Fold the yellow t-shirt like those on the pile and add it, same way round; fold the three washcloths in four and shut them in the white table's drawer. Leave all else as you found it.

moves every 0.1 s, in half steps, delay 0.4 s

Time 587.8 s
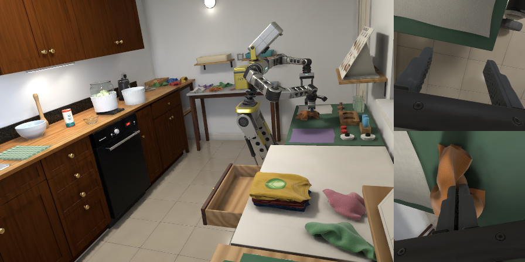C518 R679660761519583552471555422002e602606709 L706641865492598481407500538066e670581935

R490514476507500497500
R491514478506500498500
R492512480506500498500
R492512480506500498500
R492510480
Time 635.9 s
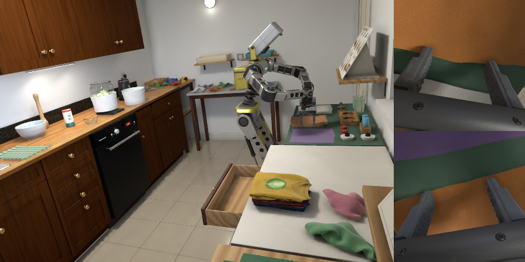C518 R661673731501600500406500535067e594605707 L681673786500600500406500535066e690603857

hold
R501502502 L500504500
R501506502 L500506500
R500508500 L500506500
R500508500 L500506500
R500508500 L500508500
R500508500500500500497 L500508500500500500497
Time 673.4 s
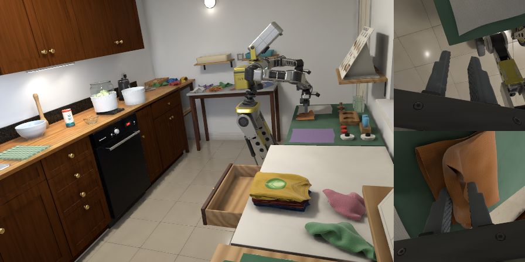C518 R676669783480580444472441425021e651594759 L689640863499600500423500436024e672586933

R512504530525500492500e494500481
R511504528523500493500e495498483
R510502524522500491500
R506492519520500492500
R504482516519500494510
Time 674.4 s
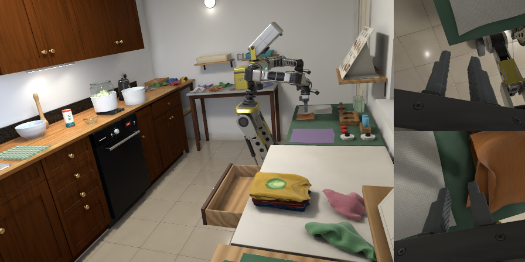C518 R680669797494598483466482408032e647593747 L689640863499600500423500436024e672586933

R495480483503500501514
R494482479504500500500
R492482475504500499506
R491484471504500499500
R491486473
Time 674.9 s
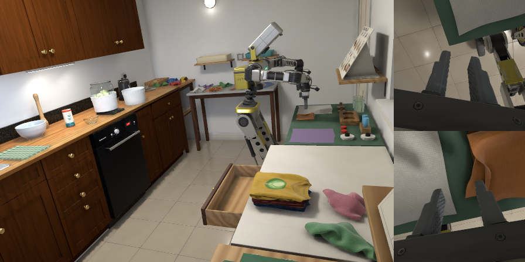C518 R680661796497600492465492407040e645590740 L689640863499600500423500436024e672586933

R496490484e492486486
Le501494497
R500500500
hold
hold
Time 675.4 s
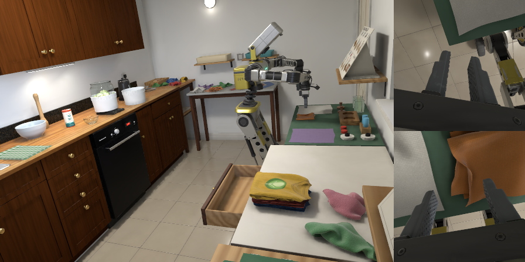C518 R678657789498600495465495406060e640588732 L689640863499600500423500436024e672586933

hold
R499510498
R500524494
R499538492500502500500
R499546492
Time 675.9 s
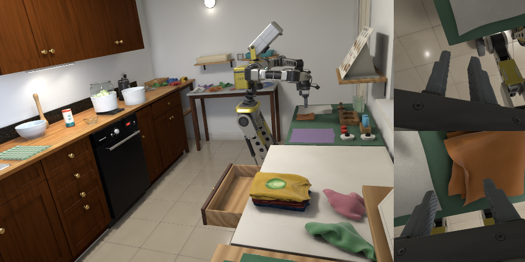C518 R678656788498600495465495406060e640586732 L689640863499600500423500436024e672585933

R500548494
R499548496
R499540498
R499528498
R500516500
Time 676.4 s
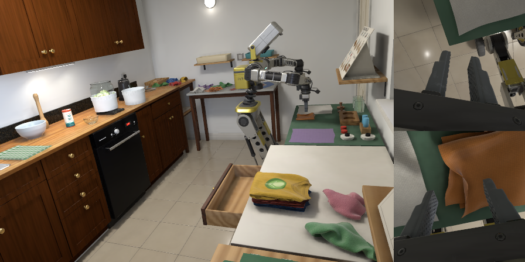C518 R677665787498600495465495407060e639590732 L689640863499600500423500436024e672585933

hold
hold
hold
R500500500
R500504500
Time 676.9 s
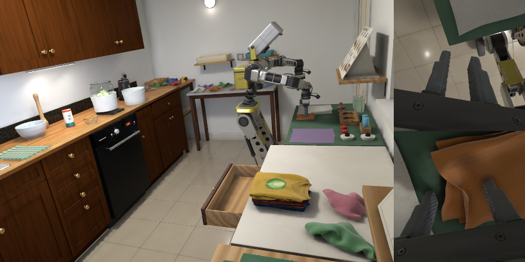C518 R677673786498600495465495407060e639596733 L689640863499600500423500436024e672585933

R500506500
R500506500
R500506500
R498508501
R498506501
R497506499
hold
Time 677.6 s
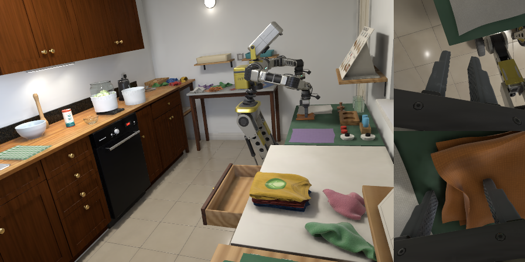C518 R677674786498600495465495407060e639596733 L689640863499600500423500436024e672585933

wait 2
R497506499498500501496
R497508497
R497508493498500501492
R496508491
R496508489498500501496
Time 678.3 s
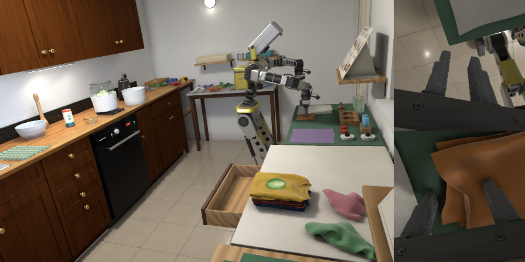C518 R677675786499600496465496407059e638597733 L689640863499600500423500436024e672585933

R496508489
R496508489499500503495
R496506489
R496506491498502501495
R496508491
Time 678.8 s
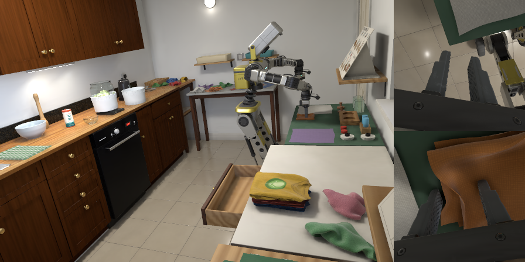C518 R677675786499600496465496406047e638597732 L689640863499600500423500436024e672585933

R496506491500500500496
R496508489
R496508491500500500495
R496506491
R496506491499500503495
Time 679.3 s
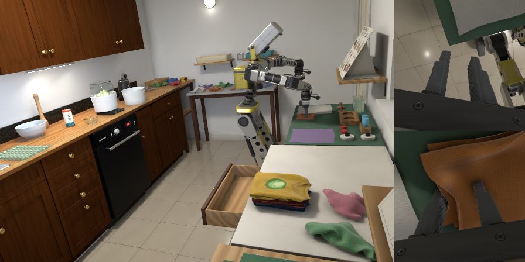C518 R677675784499600495465495407036e637596731 L689640863499600500423500436024e672585933

R496506491
R494508491500502500494
R494506490
R494508491501500502495
R494508491
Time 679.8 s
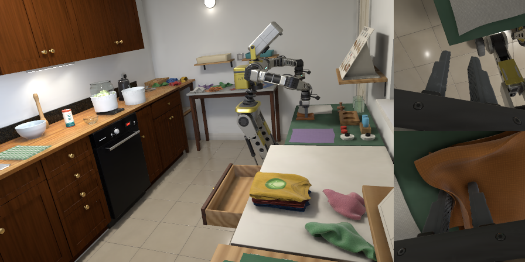C518 R676675783499600495465495406023e637596730 L689640863499600500423500436024e672585933

R494508491498500501494
R493508488498500501494
hold
R496508491
hold
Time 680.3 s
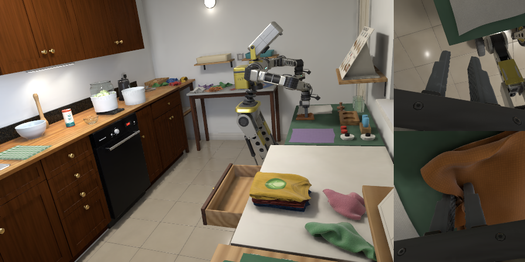C518 R676674781499600496465496406013e635596729 L689640863500600500423500436024e672585933

hold
hold
hold
R498504494
R498498494
